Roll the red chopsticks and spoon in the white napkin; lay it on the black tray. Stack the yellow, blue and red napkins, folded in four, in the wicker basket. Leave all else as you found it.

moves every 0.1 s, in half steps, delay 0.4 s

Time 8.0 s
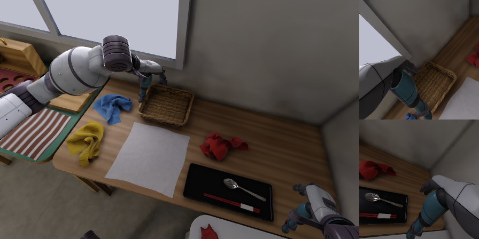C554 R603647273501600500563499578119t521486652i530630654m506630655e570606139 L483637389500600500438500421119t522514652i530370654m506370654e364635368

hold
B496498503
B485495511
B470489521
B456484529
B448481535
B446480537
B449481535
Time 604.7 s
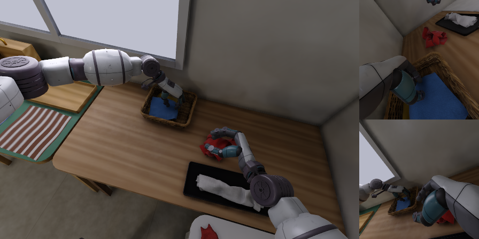C554 R544643330427552544552500586037t521529653i530587654m506586654e586590174 L505681405500600500401500514025t521465653i530419654m506419654e378608368

L501508497
L501508497
L500508500
L500506500
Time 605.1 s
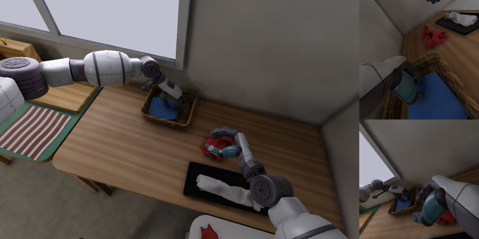C554 R544643330427552544552500586037t521529653i530587654m506586654e586590174 L505683405500600500401500513025t521465653i530419654m506419654e378609368

L500506500m500500501
hold
hold
L500502500m501499500
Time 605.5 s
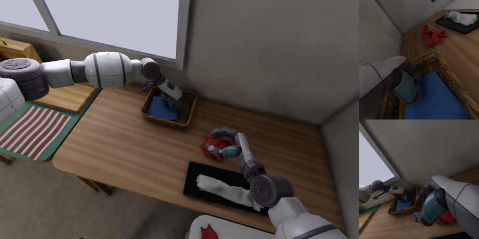C554 R544643330427552544552500586037t521529653i530587654m506586654e586590174 L505685404500600500401500513025t521465653i530419654m506420654e379610368

hold
Li501501501
Lt500500501
L500498500
L500486500e498488504
L500474500i499500499m499500500e496480505
L500464500500502500500e496476505
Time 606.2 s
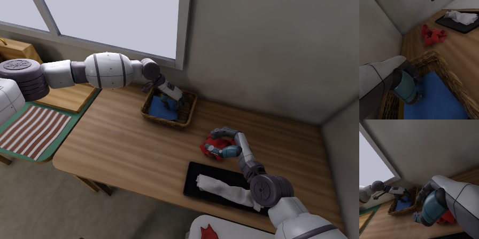C554 R544643330427552544552500586037t521529653i530587654m506586654e586590174 L505685404500600500401500513025t521465653i530419655m506419654e379610367

L499460498
L496458500
L495458503t500500499
L490458504
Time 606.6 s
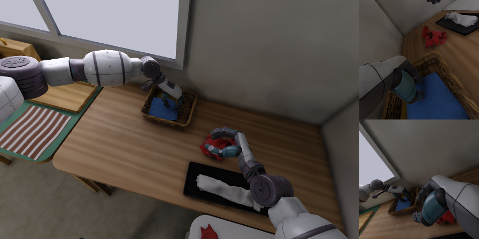C554 R544643330427551544552500586037t521529653i530587654m506586654e586590174 L505682404500600500401500513025t521465654i530420655m506419655e378608368

L485456502
L479454504
L473458505
L470464505e471478502
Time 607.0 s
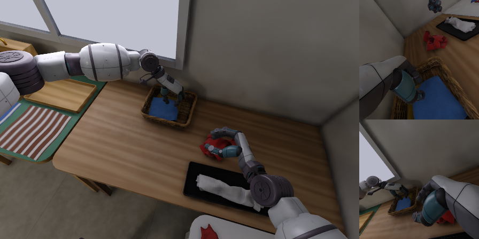C554 R544643330427551544552500586037t521529653i530587654m506586654e586590174 L504673404500600500401500514025t521465653i530420654m505419655e377604369

L471468506e469480500
L469468507e472482501
L473474505e474486500
L482484504
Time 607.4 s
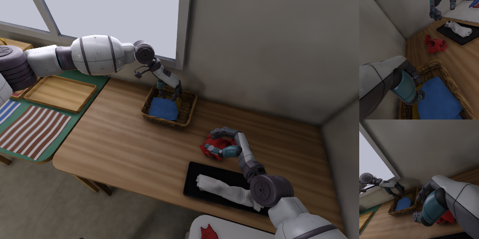C554 R544643330427551544552500586037t521529653i530587654m506586654e586590174 L499664405500600500401500514025t521465653i530420654m505419655e372600369

hold
L500500500
L500500500
Rt500498500i500502500m500502500 Lt500502500i500497500m500498500
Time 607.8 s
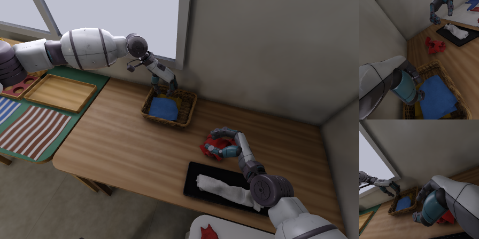C554 R544643330427551544552500586037t521529653i530587654m506586654e586590174 L493658406500600500401500514025t521465653i530420654m505419655e366596370

R511500498497496492500t500497500m500503500 L490494495500494500500t500506500i500494500m500495500
R522502498497492483500 L478488490500488500500t500508500i500491500m500492500
R529502498496492479500 L471482487502484499500
R529504498496492479500 L470482486500484500500
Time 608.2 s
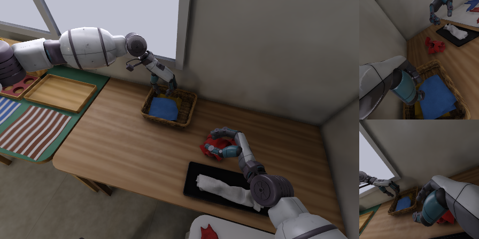C554 R544643330427551544552500586037t521529653i530587654m506587654e586590174 L493658406500600500401500514025t521465653i530420654m505419655e365596370

R531504497496490479500 L470484486500482500500
R531506497495490477500 L470484486500482500500
R531506500494490475500 L471484483500482500500
R529504501494490475500 L468482482500482500500e457478491
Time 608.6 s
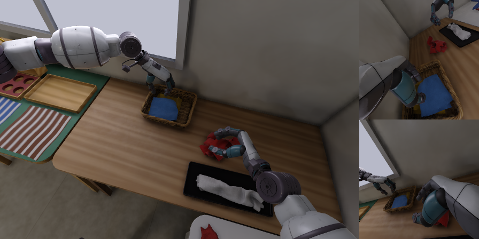C554 R548644330431561540547496588042t521527653i530589654m506589654e586590174 L488655404500600500400500505041t521472653i530411654m505411655e359594369

R528504499496488474500 L468484482500482500500e456480490
R528504499495488473500 L468482482500480500500e459478490
R525508499495490473500 L468486480497480499500
R523508500494490475500 L468486480496480498500
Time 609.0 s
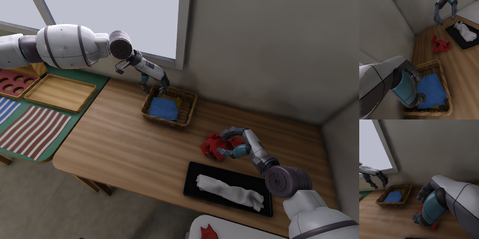C554 R555646329440573532540492591042t521527653i530589654m506589654e586589175 L482651401500600500400500492042t521473653i530410654m505411655e350591368

R523508500496492479500 L465486482490480492500
R523508502497492483500 L464486480484478486500
R522510501496494486500 L461488479481478484500
R522508501496494486500 L463488478479478485500
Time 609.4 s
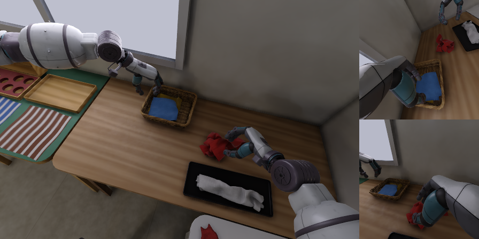C554 R561648328452584525530489595042t521527653i530589654m506589654e587588177 L475648397501600499402501478042t521473653i530410654m505411655e341586366

R523510500498494485500 L463490478479478485500
R523512502498494485500e501492509 L465490477479478485500e443500472
R522512501496494486500 L465490477479478485500
R520510502496494486500 L465490477481478484500
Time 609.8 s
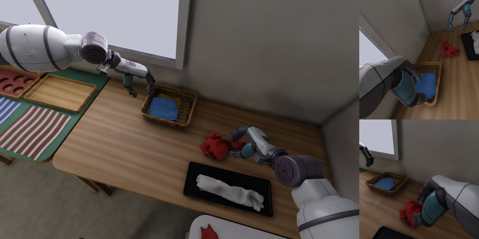C554 R566649328461590521524488596042t521527653i530589654m506589654e587588179 L468645392511599489408506462042t521473653i530410654m505411655e329587361

R519512500498494485500 L465492477481478484500
R517510501498494485500 L465492477481478484500
R515510502497494488500 L467494478481480484500
R514510503497494488500 L469494477481480484500
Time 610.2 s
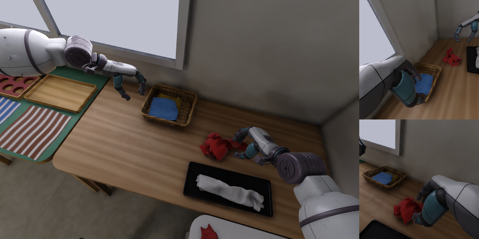C554 R571652328470594517518488598042t521527653i530589654m506589654e587587181 L461642387525594478416509446042t521473653i530410654m505411655e317588355

R513512502497496488500 L472494477482480486500
R513510502499496487500 L472496477482480486500
R510510501499496487500 L472496477483482487500
R508510502497494488500 L474496476483482487500
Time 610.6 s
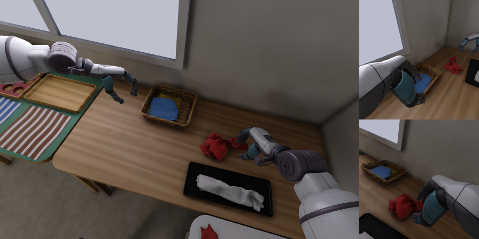C554 R575654328479597514513488598042t521527653i530589654m506589654e588587183 L455641382540587471427511433042t521473653i530410654m505411655e306589348

R507508503497494488500 L477498479483482487500
R507508503498496489500 L478500480485484488500
R505510504498496489500 L478500480485484488500
R504510502498496489500 L479500478485484488500
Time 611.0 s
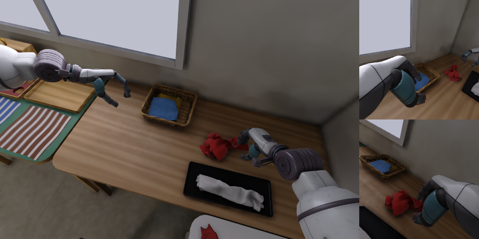C554 R578657329488599512509489599042t521527653i530589654m506589654e588587184 L449639377553578466438508422042t521473653i530410654m505411655e297589340

R502508503496496490500 L480500479486484490500
R502508503497496492500 L483502480486486490500
R500506504499498494500 L488500489491492494500
hold
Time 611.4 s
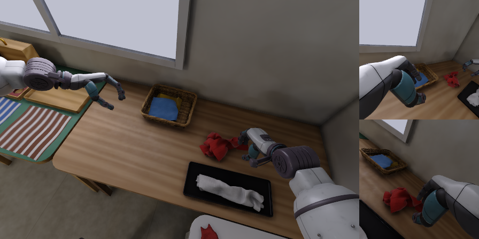C554 R580659329495599510504490599042t521527653i530589654m506589654e588587186 L445638372564569466449504414042t521473653i530410654m505411655e290589334

R500500500 L500500500
L502502499500500500500
L500500500
hold
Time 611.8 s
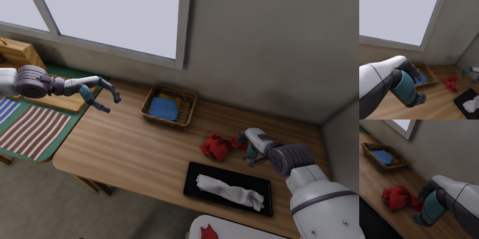C554 R580660330500600509502491600042t521527653i530589654m506589654e588587188 L442638369570562466456500410042t521473653i530410654m505411655e285589328

hold
R524504501501502506500
R552508503501504513500
R571510505503506520500e501502509
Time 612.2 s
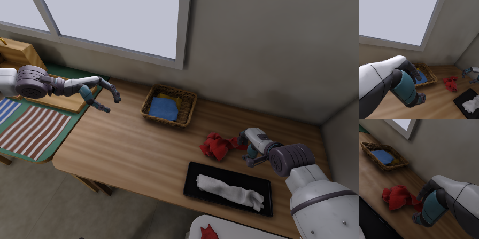C554 R580660330500600508502492600042t521527653i530589654m506589654e588587188 L442638369570562466456500410042t521473653i530410654m505411655e285588328

R575510507502508522500
R580510507502508522500
R577510506501508521500
R570510506502508518500
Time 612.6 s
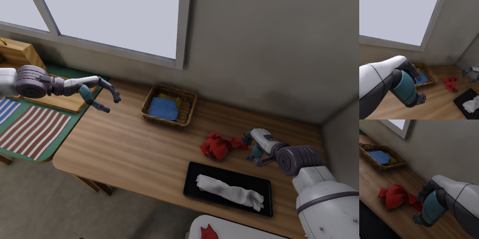C554 R587661330494599509504491600042t521527653i530589654m506589654e588588188 L442638369570562466456500410042t521473653i530410654m505411655e285588328

R560508505502506515500
R537506503502504511500
hold
hold
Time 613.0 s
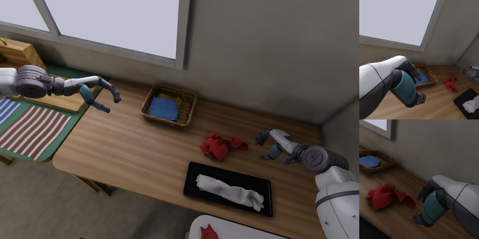C554 R602663331479597511511491599042t521527653i530589654m506589654e588590191 L442638369570562466456500410042t521473653i530410654m505411655e285588328

R499498498501500497500
R500500500t500501500m500498500
R502502503501504506500t500504500i500496500m500496500
R504504507504508514500i500499500m500499500
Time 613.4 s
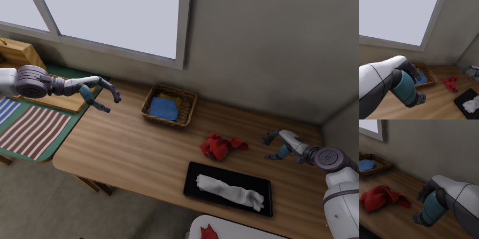C554 R608664332473595513514491599042t521527653i530589654m506589654e588593194 L442638369570562466456500410042t521473653i530410654m505411655e285588328

R505504508505510516500t500500501i500501500m500499500
R505506508506510517500t500501500i500499500m500499500e500508507
R506506510504512518500t500503500
R505510511505512520500t500501500i500500501
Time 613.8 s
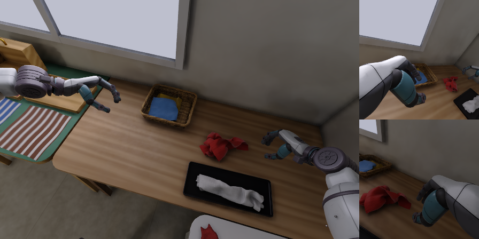C554 R608664332471595514516490598038t522529653i530587654m506587654e588593194 L442638369570562466456500410042t521473653i530410654m505411655e285588328

R503514512507512522500i500501500
R505514511508514521500t500499500i500499500
R505518511507514522500
R502520511508514524500
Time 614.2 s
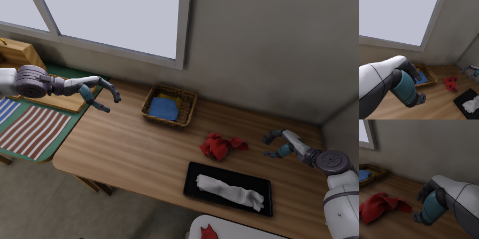C554 R609665335460590520525490596035t522531653i530586654m506586654e588595195 L442638369570562466456500410042t521473653i530410654m505411655e285588328

R500522512508514524500
R503522512508514524500
R500522514508514524500
R498526513507514522500
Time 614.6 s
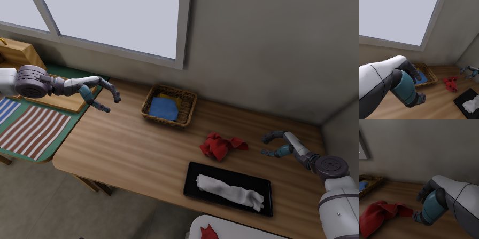C554 R610667338449581529536490593035t522530653i530586654m506586654e588600197 L442638369570562466456500410042t521473653i530410654m505411655e285588328

R497524511508512521500e488548500
R497524511507512519500e487554498
R493526511504510514500e488546500
R490524514504506510500e489534505
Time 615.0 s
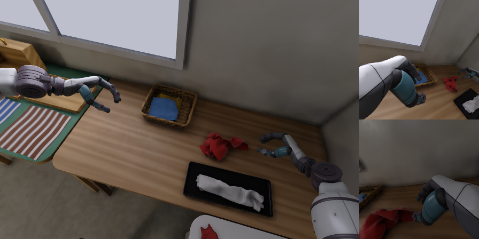C554 R609672341439569538546492588035t522530653i530586654m506586654e586607198 L442638369570562466456500410042t521473653i530410654m505411655e285588328

R482524516e488534507
R475528516e490530506
R481520512e493520504
R495506503
